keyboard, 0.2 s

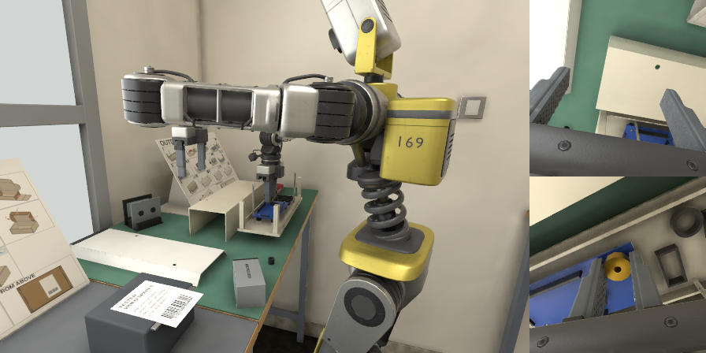R 23 291 918, 0 100 0, 48 0 87, 24. L -205 164 780, 0 100 0, 30 0 95, 92. Base. Camera 368, 0 23 97, 100 -2 0

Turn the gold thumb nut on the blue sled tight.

R> e25 x8
